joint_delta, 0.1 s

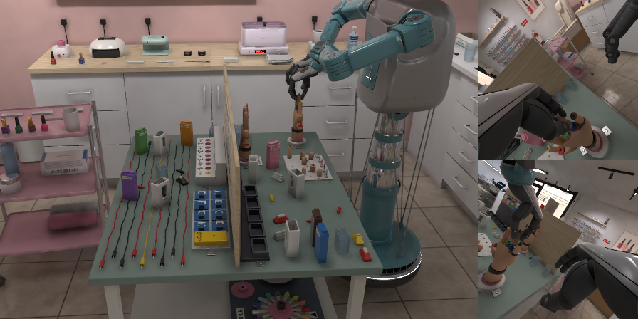R joints 49 75 -90 129 -24 -25 101, 385 -196 207, 28 36 -89, 84 36 41, 58, tips 15 10 124, 21 83 125, 4 83 125. L joints 72 9 -97 108 30 -96 100, 402 -27 207, 2 2 -100, -100 -1 -2, 9, tips 16 -34 124, 22 -57 125, 4 -60 125. Torso joints 417. Base. Camera 765 1960 921, -5 -89 -45, -100 5 0

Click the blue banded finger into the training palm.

R500500500500500500500501t500500500i500500500m500499500 L495499496493493506500491t501491497i499506498m500504498
